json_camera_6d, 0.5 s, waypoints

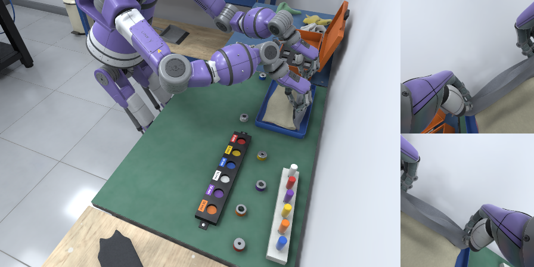R 334 -100 956, 16 72 67, 91 16 -39, 0, tips 16 42 121, 21 57 124, 4 58 124, -13 56 121. L 410 -230 1078, 16 72 67, -90 -16 39, 0, tips 16 -42 123, 21 -57 125, 4 -57 124, -13 -53 122. Base. Camera 731, 0 -68 -73
{"right": {"position": [0.334, -0.100, 0.956], "rotation": [0.391, -0.670, 0.631, 0.906, 0.159, -0.392], "gripper": 0.000, "thumb": [0.016, 0.042, 0.121], "index": [0.021, 0.057, 0.124], "middle": [0.004, 0.058, 0.124], "ring": [-0.013, 0.056, 0.121]}, "left": {"position": [0.410, -0.230, 1.078], "rotation": [-0.393, 0.671, -0.628, -0.905, -0.161, 0.394], "gripper": 0.000, "thumb": [0.016, -0.042, 0.123], "index": [0.021, -0.057, 0.125], "middle": [0.004, -0.057, 0.124], "ring": [-0.013, -0.053, 0.122]}, "base": [0.000, 0.000, 0.000]}

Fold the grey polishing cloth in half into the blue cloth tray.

{"right": {"position": [0.310, -0.090, 0.982], "rotation": [0.391, -0.673, 0.628, 0.914, 0.205, -0.350], "gripper": 0.000, "thumb": [0.016, 0.044, 0.121], "index": [0.020, 0.055, 0.123], "middle": [0.004, 0.058, 0.124], "ring": [-0.013, 0.057, 0.121]}, "left": {"position": [0.387, -0.220, 1.105], "rotation": [-0.394, 0.673, -0.626, -0.913, -0.207, 0.352], "gripper": 0.000, "thumb": [0.016, -0.048, 0.121], "index": [0.020, -0.051, 0.123], "middle": [0.004, -0.057, 0.124], "ring": [-0.013, -0.053, 0.122]}, "base": [0.000, 0.000, 0.000]}
